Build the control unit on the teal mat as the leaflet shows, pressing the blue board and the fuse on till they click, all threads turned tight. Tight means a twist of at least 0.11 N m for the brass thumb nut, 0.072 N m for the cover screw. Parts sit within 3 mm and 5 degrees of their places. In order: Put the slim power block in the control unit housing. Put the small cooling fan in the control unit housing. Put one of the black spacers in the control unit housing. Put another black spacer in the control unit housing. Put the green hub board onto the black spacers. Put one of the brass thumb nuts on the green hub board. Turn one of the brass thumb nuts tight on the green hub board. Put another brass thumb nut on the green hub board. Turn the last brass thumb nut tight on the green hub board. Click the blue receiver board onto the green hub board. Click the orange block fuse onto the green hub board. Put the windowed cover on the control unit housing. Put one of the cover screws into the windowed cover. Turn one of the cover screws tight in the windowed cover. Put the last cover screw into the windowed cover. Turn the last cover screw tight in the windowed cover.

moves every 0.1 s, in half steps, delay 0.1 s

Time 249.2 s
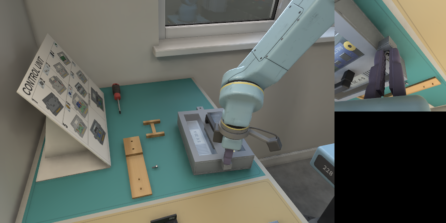C534 R538610353500600500476500403007e584492348

R500504500500618500500e497512446
R500504500499620499500
R501504501499618499500
R501504501500618500500
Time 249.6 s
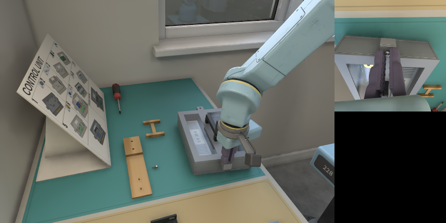C534 R538610354499600500410500456007e584494337

R501504501501618499500
R501504501500620500500
R501504501500620500500
R503504500500618500500
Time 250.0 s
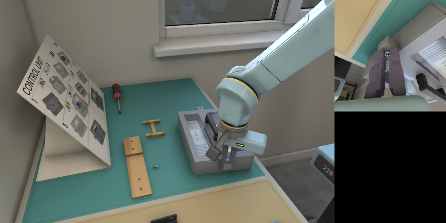C534 R538610355500600500414500552007e584498326

R503504500500618500500
R503504500500618500500
R503504500500610500500
R501502501501570501500
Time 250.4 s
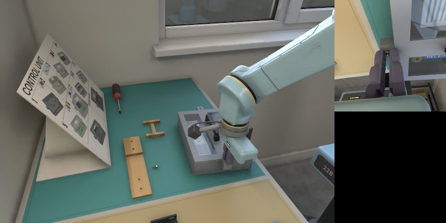C534 R539610355500600500486500599007e583505314

hold
hold
R500502500500500500500
R499502501500500500510
R500502503500500500509
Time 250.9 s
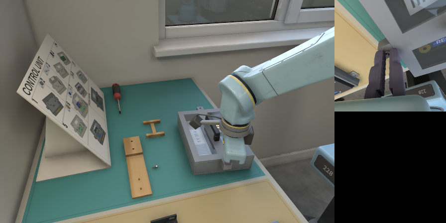C534 R539610355500600500517500599007e583508309

R499502507500492500500
R499502507500454500500
R495502506501414499500
R493502505501394499500
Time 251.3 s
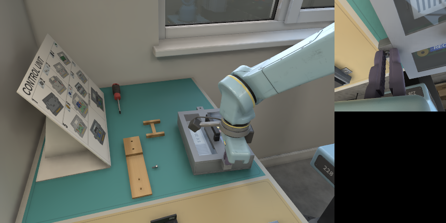C534 R539610355500600500494500600009e583506311

R493504496500388500500
R496500496499390501500
R496500496499388499500
R497500495499390499500
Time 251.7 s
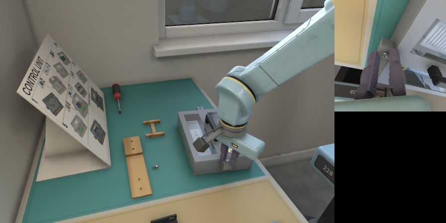C534 R537610355500600500423500563016e583500322

R497500492500392500500
R498500493500392500500
R500500492500390500500
R501500493500390500500
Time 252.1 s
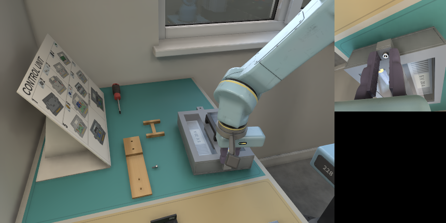C534 R537610354500600500400500497016e583496332

R504500493500392500500
R504500496499394499500
R505500497499392499500
R505500497499392501500
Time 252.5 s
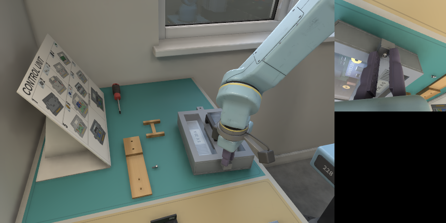C534 R537610353500600500443500418016e584494342

R508500497499392501500
R508498500500392500500
R507498501500390500500
R506500502500390500500
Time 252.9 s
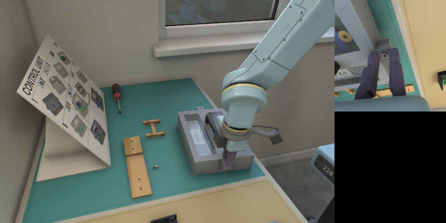C534 R539610352500600500521500402016e585492351

R504500504499392501500
R506500505499392501500
R505500507500390500500
R502500507500392500500
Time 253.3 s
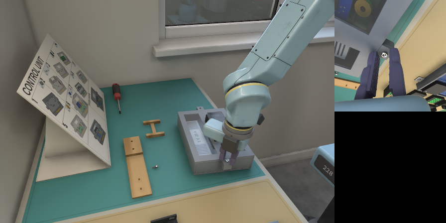C534 R540610353500600500581500441016e585492360

R500500506500392500500
R502500507499392501500
R499500507499392501500
R496500507500394500500
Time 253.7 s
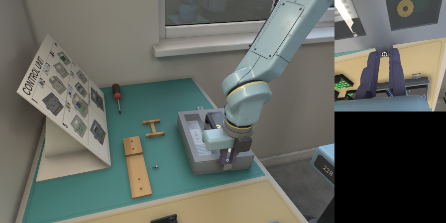C534 R541610354500600500596500529016e585493369

R495500506500400500496
R494500500500436500500
R496500496500478500485
hold
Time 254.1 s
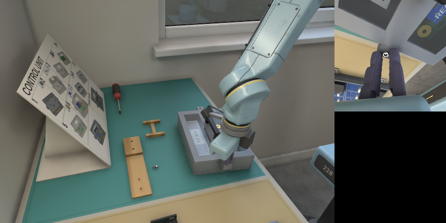C534 R539610355500600501564500577010e584495376

hold
hold
hold
hold
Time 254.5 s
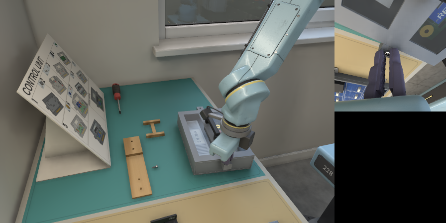C534 R539610355500600501564500577007e584495376

R500500500499508499500
R501502499499544499500
R503502497500584500500
R501502496501604499500
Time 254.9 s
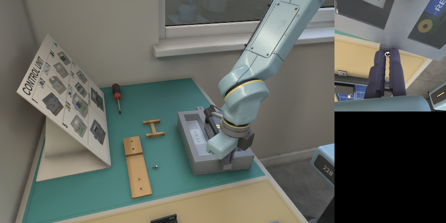C534 R539610355500600500580500560007e584495375

R501502496501608499500
R501502496501608499500
R501502496501608499500
R501502496501606499500
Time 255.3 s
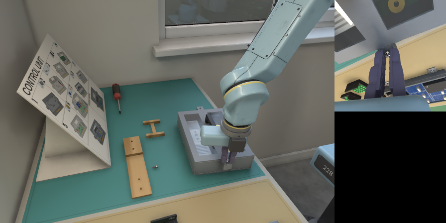C534 R539610354500600500599500484007e584493367

R500502497501606499500
R500502497501608499500
R500502497501608499500
R500502497501606499500
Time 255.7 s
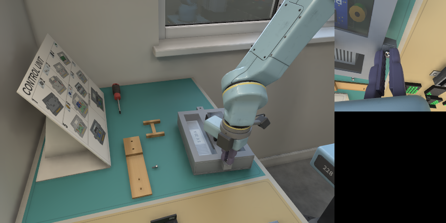C534 R539610353500600500557500418007e585492358

R499502499501608499500
R499502499500606497500
R499502499500608497500
R499502499501606499500
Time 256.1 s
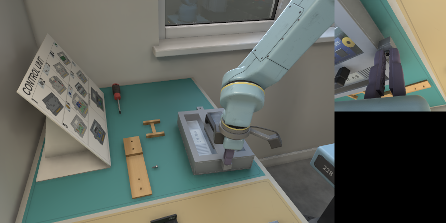C534 R538610353500600500479500402007e585492350

R500502500501608499500
R499502501500608500500
R499502501500600500500
R500502500499564499500
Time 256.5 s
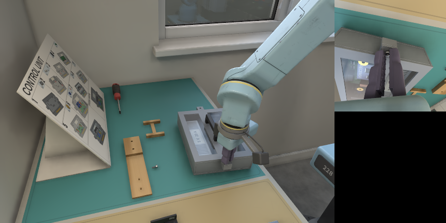C534 R538610354499600500415500447007e584493341

hold
hold
hold
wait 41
R500502500500540500500
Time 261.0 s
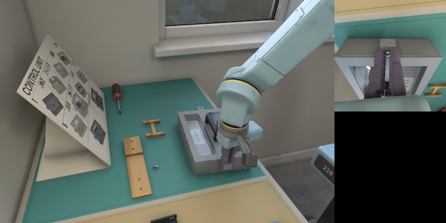C534 R538610354500600500407500464007e584494338

R500502500500580500500
R501502501501596499500
R501502501501596499500
R501502501500580500500
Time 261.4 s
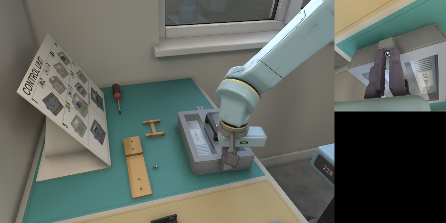C534 R538610354500600500401500511007e584496332

R501502501500564500500
R501502501500556500500
R501502501500556500500
R501502501500556500500
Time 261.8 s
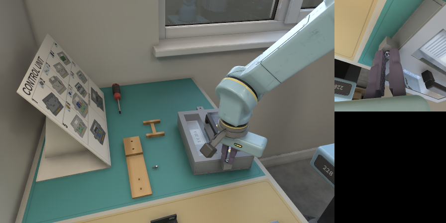C534 R538610355500600500419500559007e584498325

R501502501500556500500
R501502501500556500500
R501502501500550500500
R500502500500532500500
